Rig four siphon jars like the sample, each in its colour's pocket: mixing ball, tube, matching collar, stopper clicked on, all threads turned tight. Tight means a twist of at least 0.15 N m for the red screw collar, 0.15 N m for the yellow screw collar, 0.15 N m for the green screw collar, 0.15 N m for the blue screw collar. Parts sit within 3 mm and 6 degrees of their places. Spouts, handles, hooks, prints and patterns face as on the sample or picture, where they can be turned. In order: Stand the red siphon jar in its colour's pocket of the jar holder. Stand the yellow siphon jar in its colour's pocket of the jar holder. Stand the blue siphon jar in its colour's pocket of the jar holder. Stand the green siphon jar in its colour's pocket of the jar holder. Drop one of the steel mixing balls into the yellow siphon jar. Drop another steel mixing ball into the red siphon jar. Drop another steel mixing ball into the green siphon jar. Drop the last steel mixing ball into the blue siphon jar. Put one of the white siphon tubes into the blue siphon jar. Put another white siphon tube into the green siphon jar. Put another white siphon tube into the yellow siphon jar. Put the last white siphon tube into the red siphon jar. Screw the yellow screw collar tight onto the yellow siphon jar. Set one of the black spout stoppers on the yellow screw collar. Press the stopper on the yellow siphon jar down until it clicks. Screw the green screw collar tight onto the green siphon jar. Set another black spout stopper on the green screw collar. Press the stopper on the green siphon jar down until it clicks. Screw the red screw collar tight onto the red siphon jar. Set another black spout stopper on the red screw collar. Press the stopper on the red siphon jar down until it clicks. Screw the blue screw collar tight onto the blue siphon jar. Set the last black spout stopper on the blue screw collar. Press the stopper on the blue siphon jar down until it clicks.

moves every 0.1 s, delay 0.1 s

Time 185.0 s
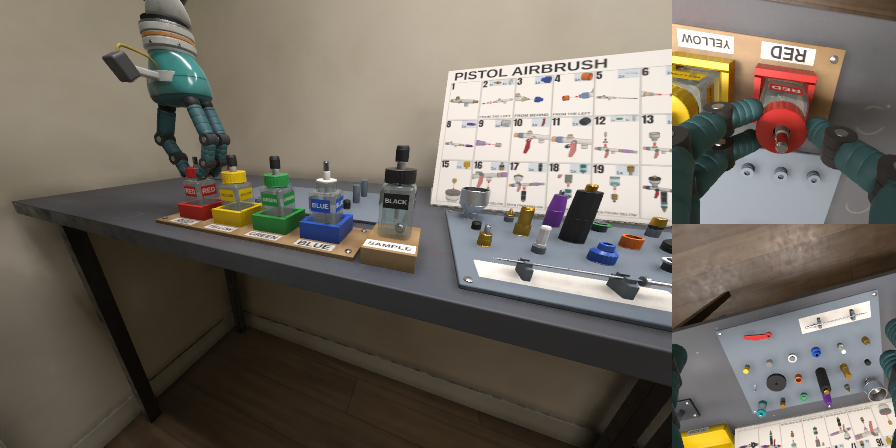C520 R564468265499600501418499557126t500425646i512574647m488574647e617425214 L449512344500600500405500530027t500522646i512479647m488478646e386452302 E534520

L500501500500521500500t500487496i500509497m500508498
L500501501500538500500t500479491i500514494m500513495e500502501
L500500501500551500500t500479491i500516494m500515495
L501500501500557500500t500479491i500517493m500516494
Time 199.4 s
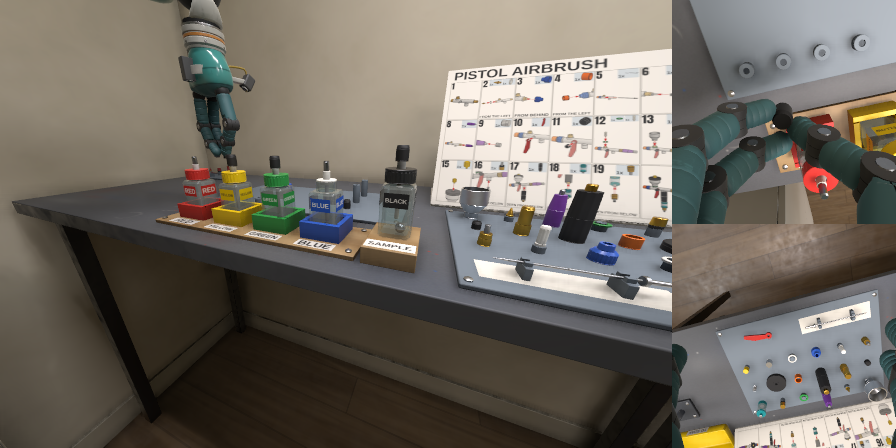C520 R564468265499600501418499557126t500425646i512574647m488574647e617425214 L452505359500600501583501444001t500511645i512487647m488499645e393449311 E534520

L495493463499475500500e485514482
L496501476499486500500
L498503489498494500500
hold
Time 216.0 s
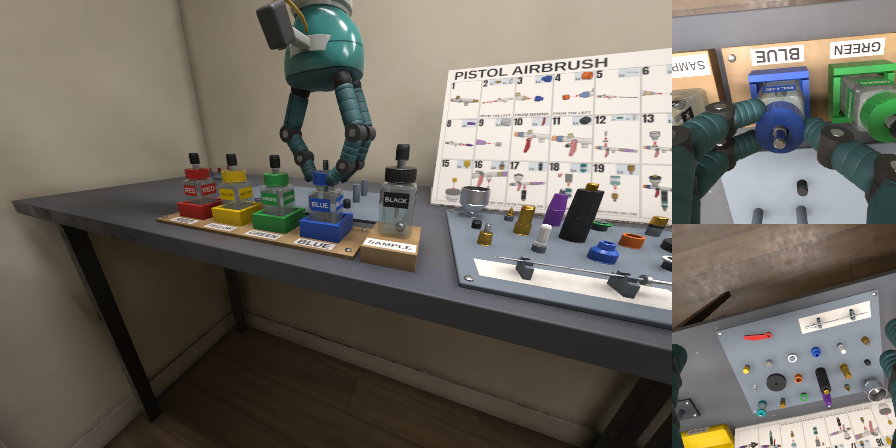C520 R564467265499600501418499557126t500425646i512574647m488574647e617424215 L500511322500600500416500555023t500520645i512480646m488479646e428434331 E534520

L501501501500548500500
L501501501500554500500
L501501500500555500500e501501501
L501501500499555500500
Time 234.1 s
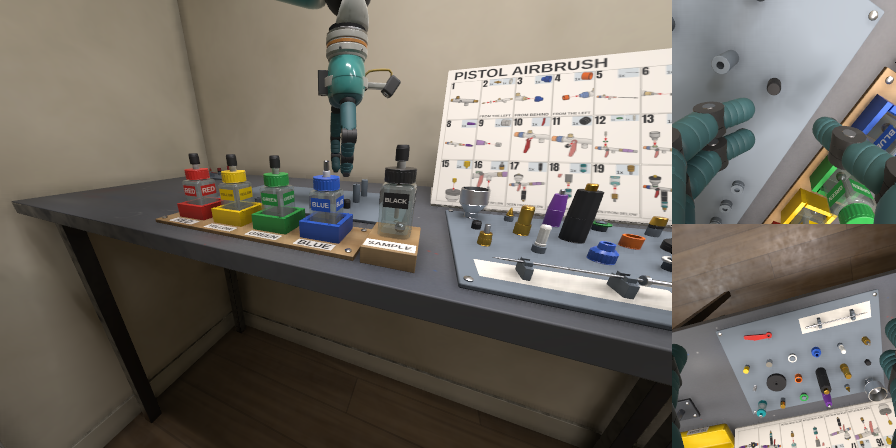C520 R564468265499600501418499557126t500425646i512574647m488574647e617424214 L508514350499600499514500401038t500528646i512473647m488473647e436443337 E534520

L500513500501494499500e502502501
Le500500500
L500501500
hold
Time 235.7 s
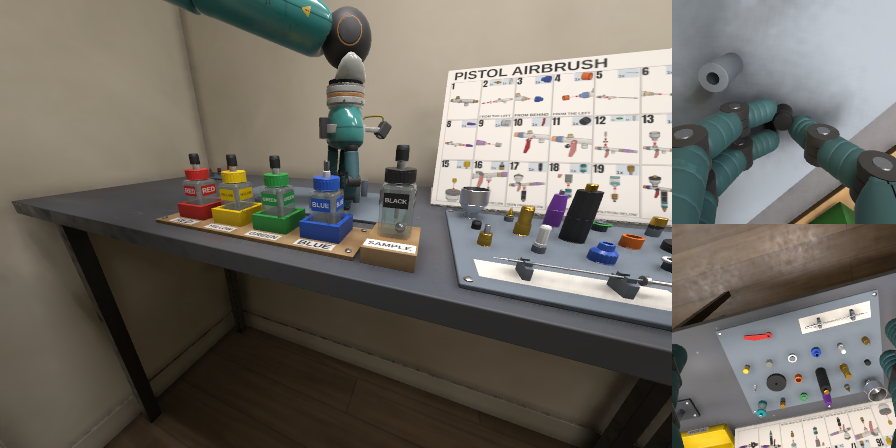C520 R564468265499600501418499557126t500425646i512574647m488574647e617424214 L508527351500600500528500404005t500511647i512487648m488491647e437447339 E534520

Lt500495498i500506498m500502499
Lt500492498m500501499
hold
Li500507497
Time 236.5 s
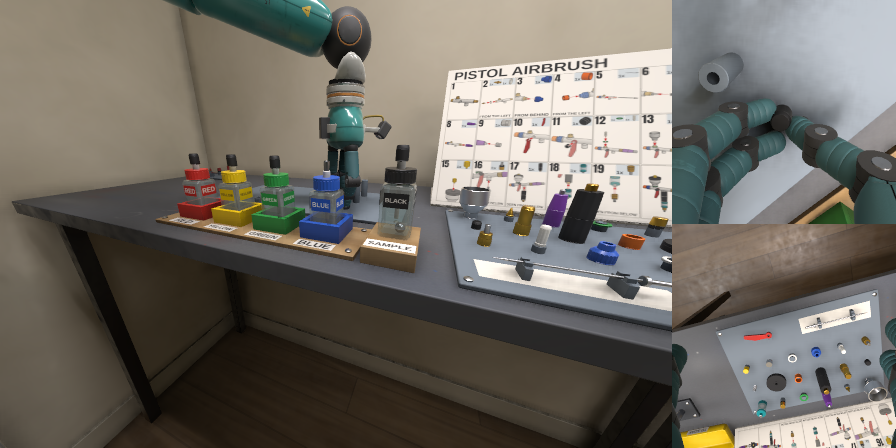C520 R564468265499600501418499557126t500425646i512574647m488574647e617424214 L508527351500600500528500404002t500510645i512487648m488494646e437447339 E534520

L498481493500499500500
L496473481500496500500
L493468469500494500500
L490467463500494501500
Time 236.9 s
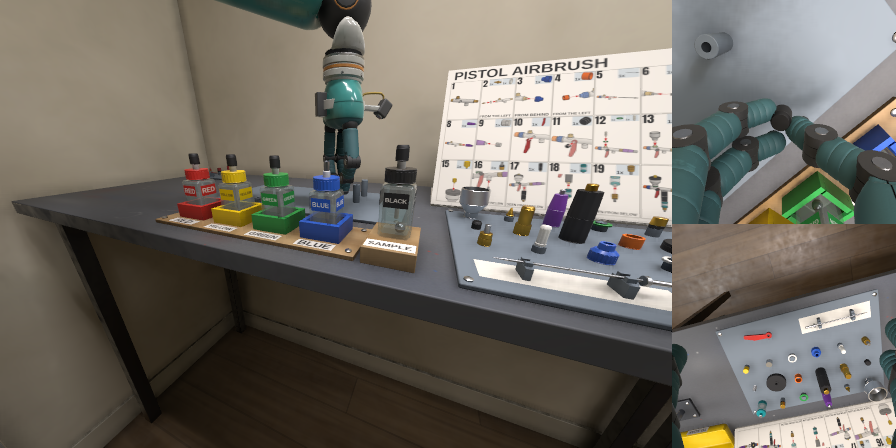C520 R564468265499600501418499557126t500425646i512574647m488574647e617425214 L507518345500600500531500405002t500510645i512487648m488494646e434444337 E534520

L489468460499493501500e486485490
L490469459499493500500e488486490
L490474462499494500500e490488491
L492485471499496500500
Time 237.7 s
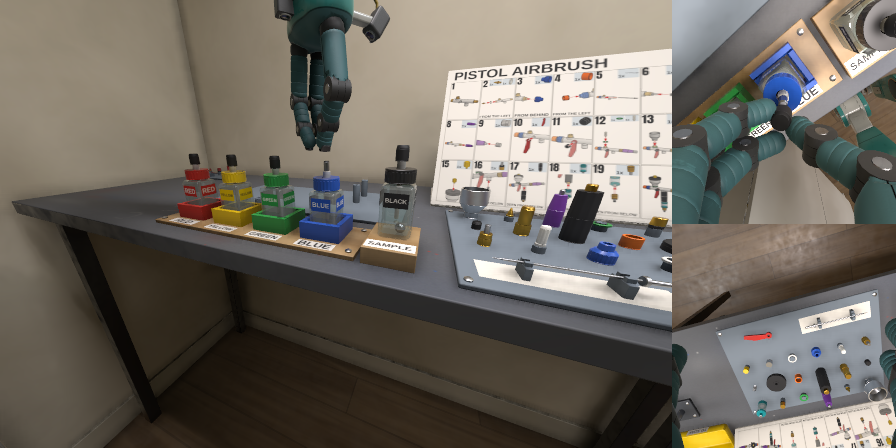C520 R564468265499600501418499557126t500425646i512574647m488574647e617425214 L500501321500600500543500410002t500510645i512487648m488494646e426436331 E534520

hold
L501503501
L502506501
L501508500
L500509500
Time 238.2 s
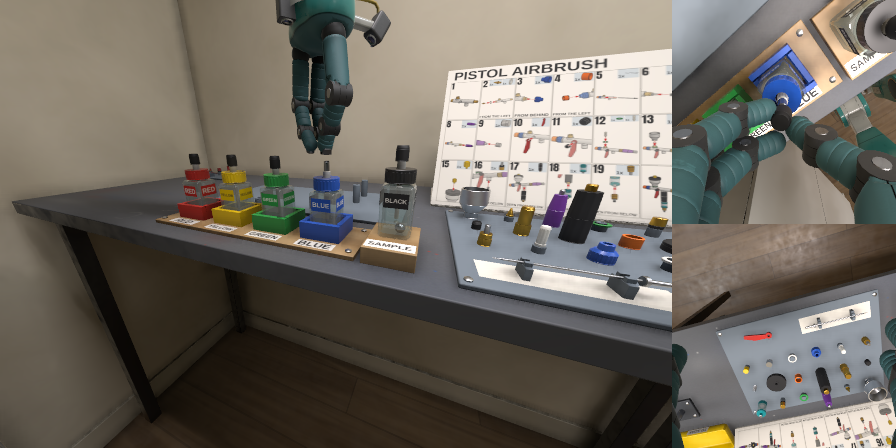C520 R564468265499600501418499557126t500425646i512574647m488574647e617425214 L500503321499600500543500410002t500510645i512487648m488494646e427437332 E534520

L500508500
L500507500
L500504500
hold
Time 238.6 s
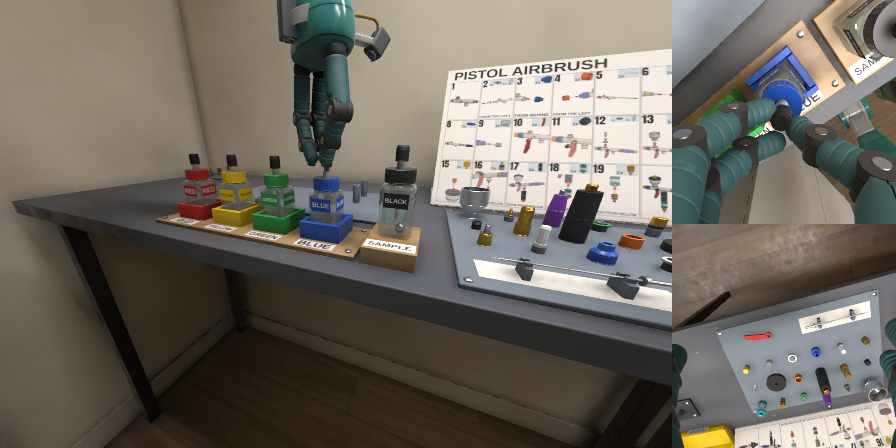C520 R564468265499600501418499557126t500425646i512574647m488574647e617425214 L500506321499600500543500410002t500510645i512487648m488494646e427438332 E534520

hold
Lt500498500i500504499
L500499500t500501500i500501500
Lt500501500i500498500m500498500
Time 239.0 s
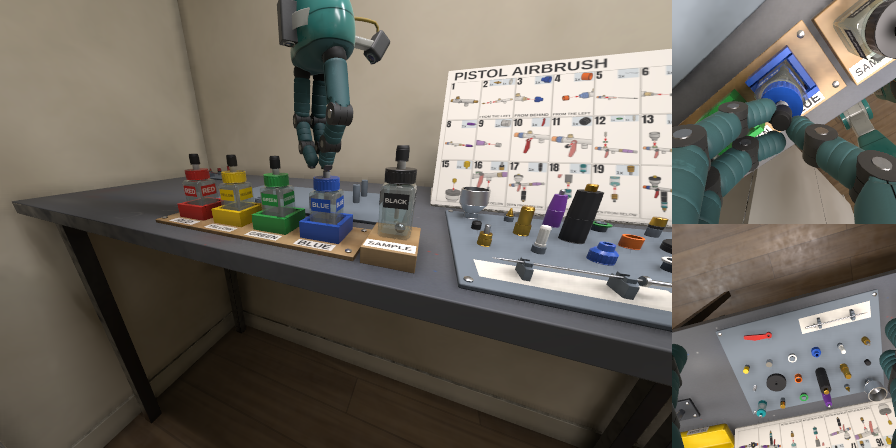C520 R564468265499600501418499557126t500425646i512574647m488574647e617425214 L500506321499600500543500410003t500510646i512487648m488494646e427438332 E534520

Lt500502499i500497499m500497500
Lt500503499i500496499m500495500
L500499500t500506500i500495500m500492501
L500496500i500498500m500492501
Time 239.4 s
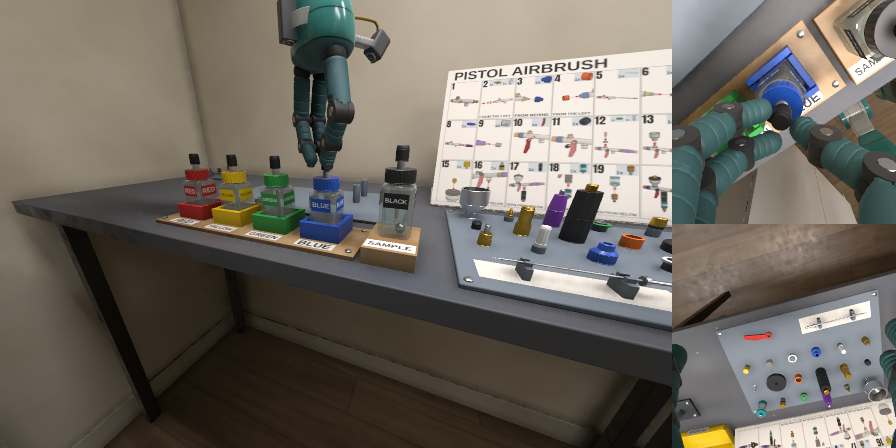C520 R564468265499600501418499557126t500425646i512574647m488574647e617425214 L500506321499600500543500410011t500514645i512482647m488489646e427438332 E534520

L500492500
L500489502t500502500i500501499
L499489505
L498494511m500499500
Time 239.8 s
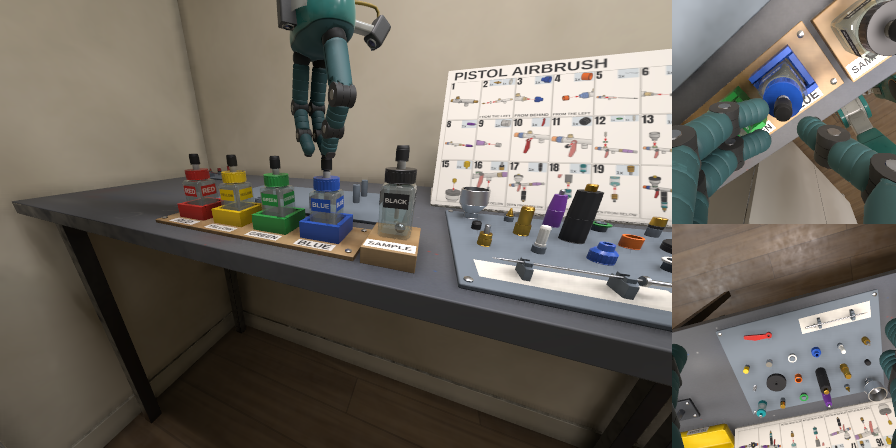C520 R564468265499600501418499557126t500425646i512574647m488574647e617425214 L500502322500600500543500410018t500518645i512482647m488484647e426437332 E534520

L497499515
L498505511
L499510505
L499512502
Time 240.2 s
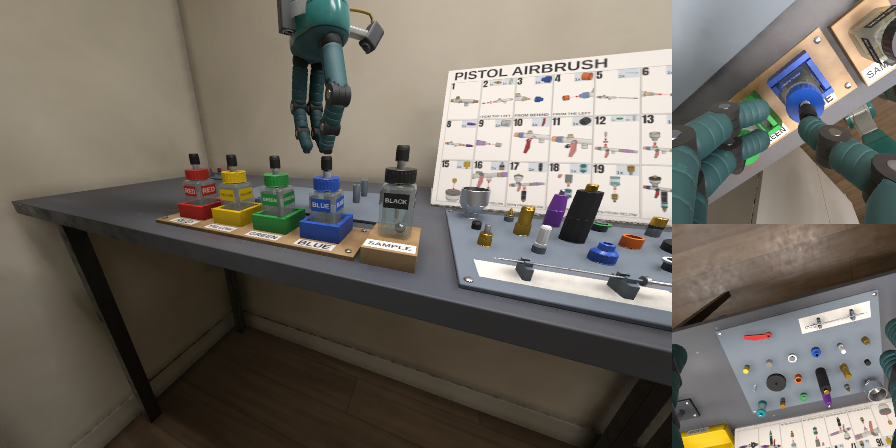C520 R564468265499600501418499557126t500425646i512574647m488574647e617425214 L499503326499600499543500410018t500518645i512483646m488483647e425438331 E534520

L499515502
L498517503
L498518504t500502503
L498518505t500503504
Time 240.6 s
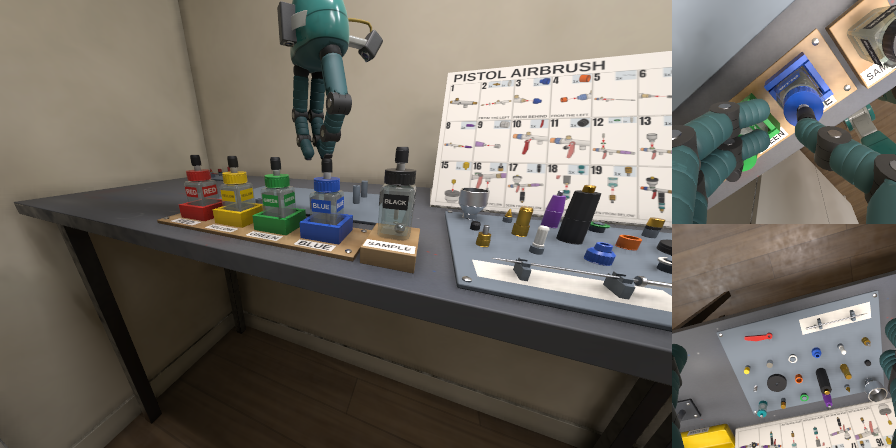C520 R564468265499600501418499557126t500425646i512574647m488574647e617425215 L500504326501600499543498410016t500516643i512483646m488483647e424439332 E534520

L497518505t500504504
L497518505502499502500t500505505
hold
Lt500506505
L498519505t500506506
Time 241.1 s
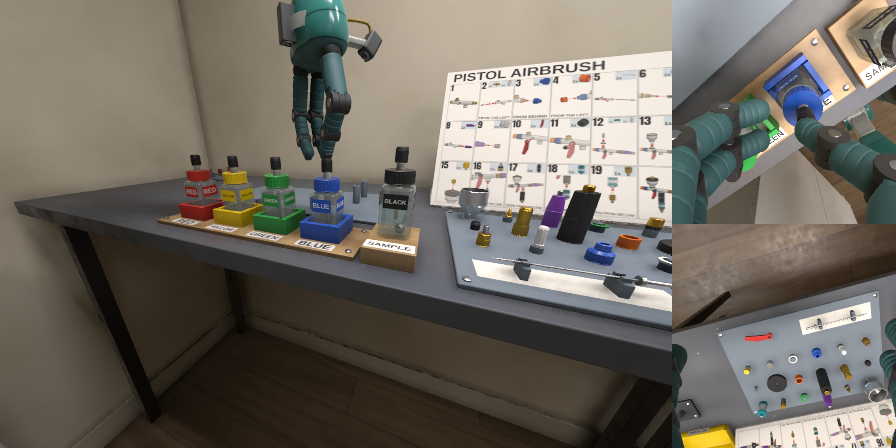C520 R564468265499600501418499557126t500425646i512574647m488574647e617425215 L500504327502600498543498410016t500516643i512483646m488483647e424439332 E534520

L498520505
Lt500507506
hold
Lt500509505
Lt500509505
L498520505t500510505
L498515504
L499508503t500510505
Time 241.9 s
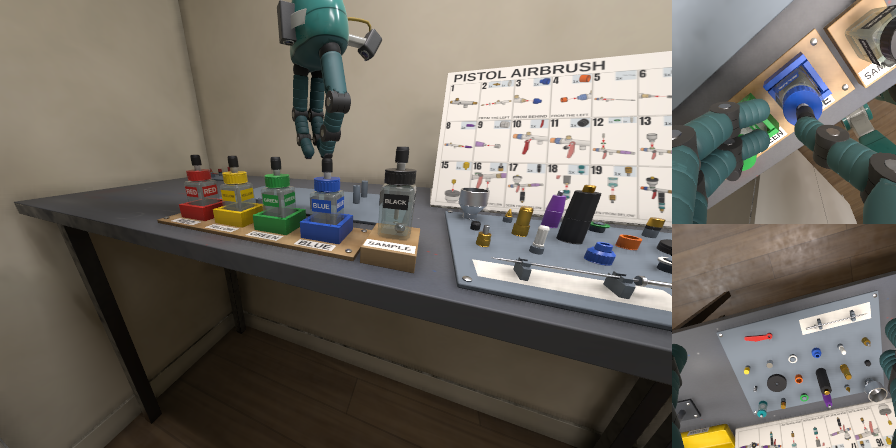C520 R564468265499600501418499557126t500425646i512574647m488574647e617425215 L500504327502600498543497410016t500516645i512483646m488483647e424439332 E534520

L500502501e503495500
L501497499t500508503
L501493498
L500491498
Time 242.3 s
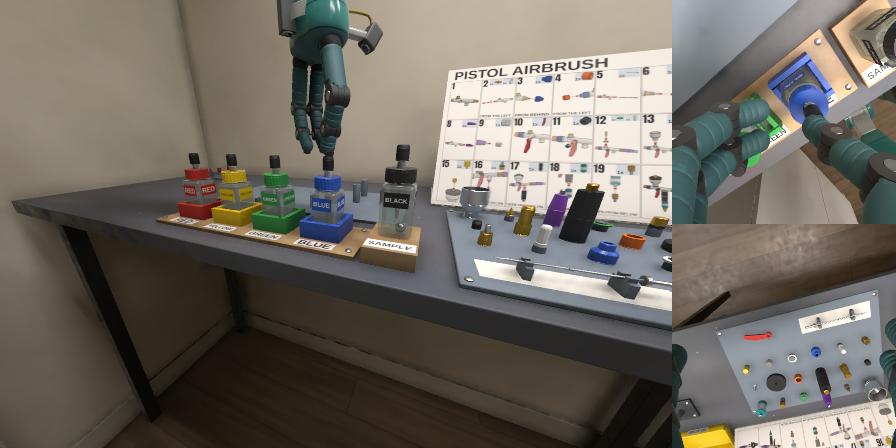C520 R564467265499600501418499557126t500425646i512574647m488574647e617424214 L499502326500600499544499410023t500523649i512483646m488483647e425438331 E534520

L500493500t500495497
Lt500493496
L500500500t500494497
hold
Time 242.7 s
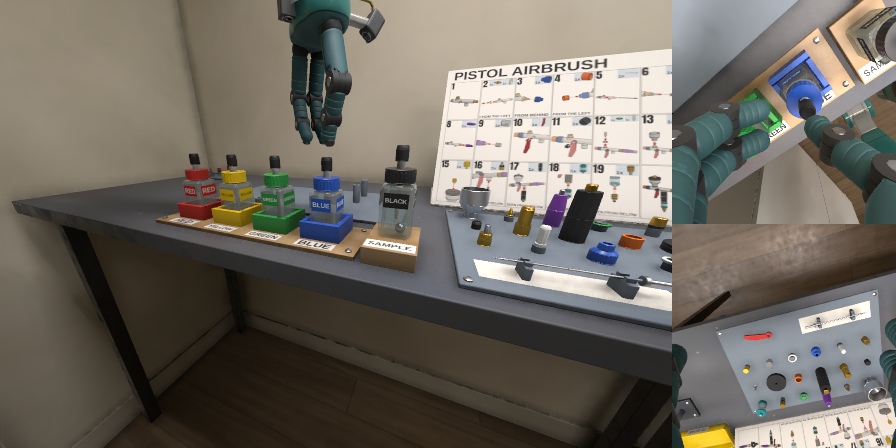C520 R564467265499600501418499557126t500425646i512574647m488574647e617424214 L499499326500600500544500410021t500521647i512483646m488483647e425437331 E534520

L500499500t500503499i500496500m500496500
L500492500t500512500i500488500m500487500
L500482500t500520500i500480500m500480500
L500472500t500524500i500475500m500475500
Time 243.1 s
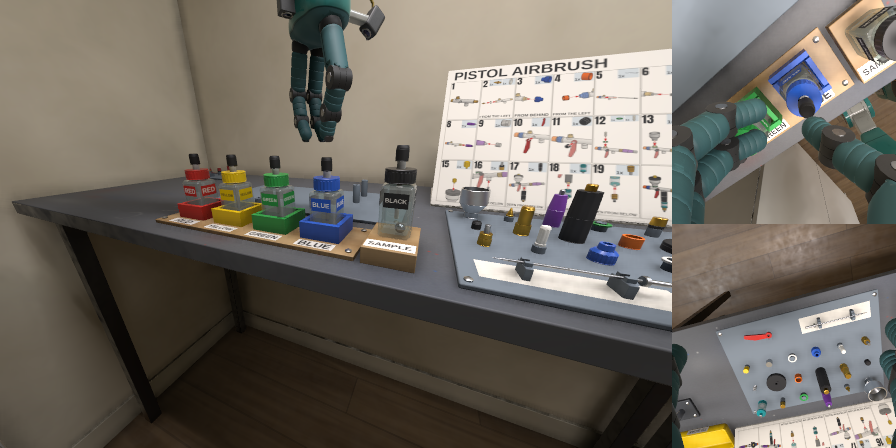C520 R564467265499600501418499557126t500425646i512574647m488574647e617424214 L499498326500600500544500410027t500523646i512479647m488479647e425437331 E534520

L500467500t500524500i500475500m500475500
L500471500
L500479500
L501489500
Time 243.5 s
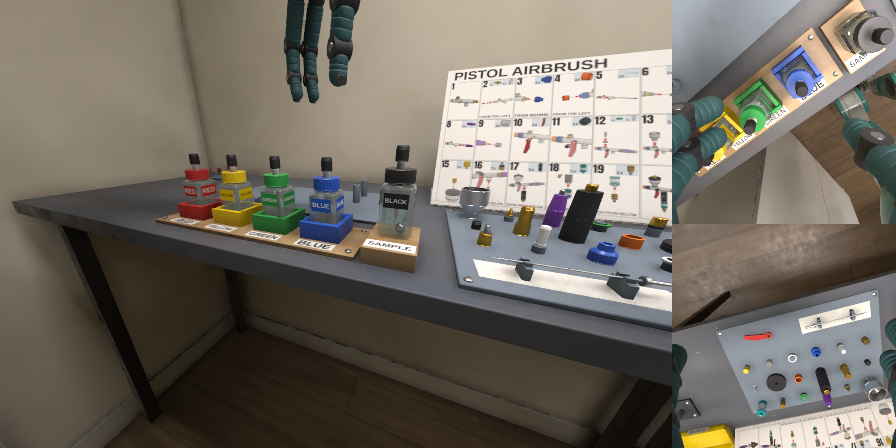C520 R564468265499600501418499557126t500425646i512574647m488574647e617424214 L499485326500600500544500410083t500551646i512451647m488451647e425434329 E534520

Le500496498
hold
hold
hold
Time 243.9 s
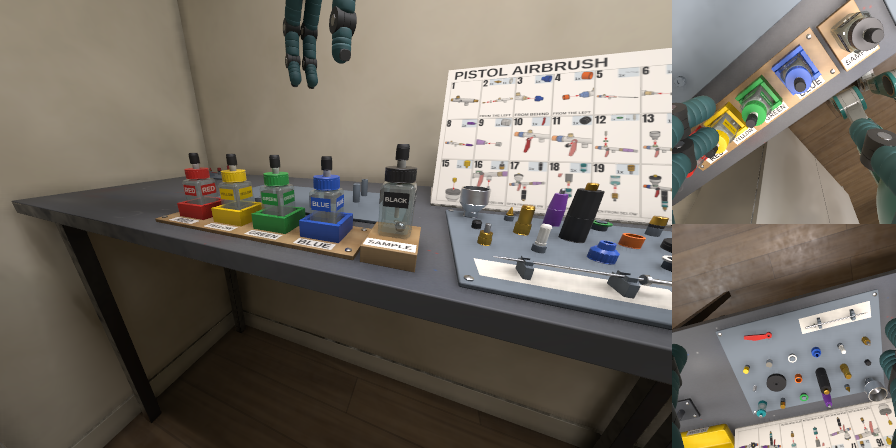C520 R564467265499600501418499557126t500425646i512574647m488574647e617424215 L500482326500600500544500410089t500553646i512448647m488448647e425432329 E534520

hold
hold
hold
hold
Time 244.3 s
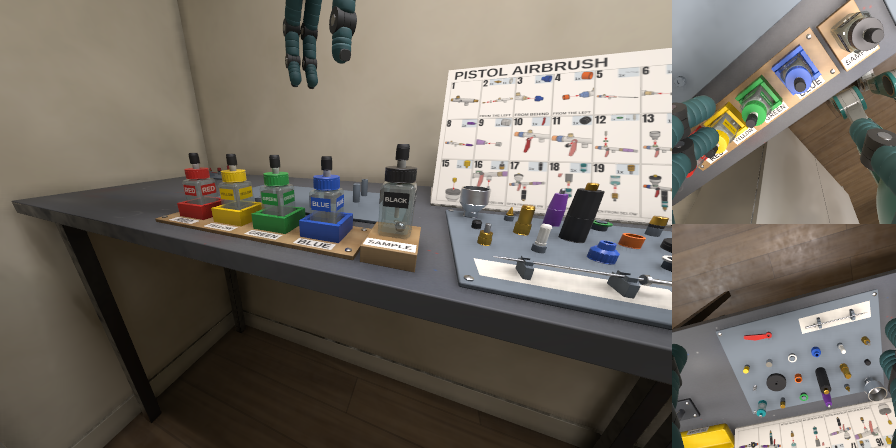C520 R564467265499600501418499557126t500425646i512574647m488574647e617424214 L500482326500600500544500410089t500553646i512448647m488448647e425432329 E534520

hold
hold
hold
hold
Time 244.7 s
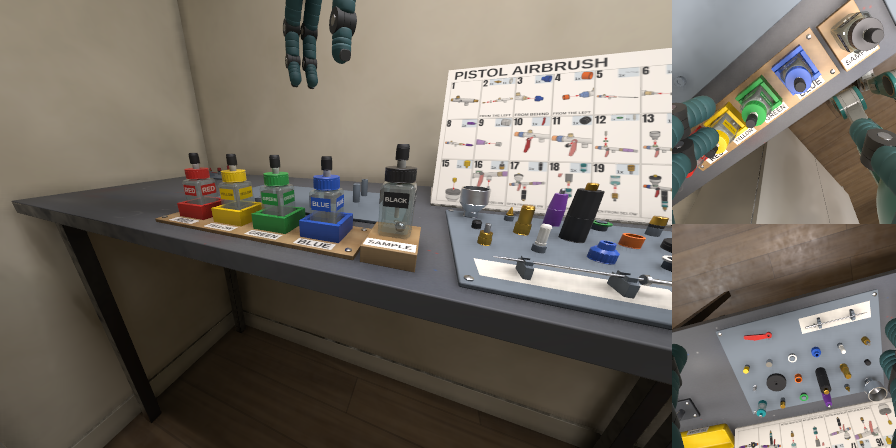C520 R564467265499600501418499557126t500425646i512574647m488574647e617424215 L500482326500600500544500410089t500553646i512448647m488448647e425432329 E534520

done
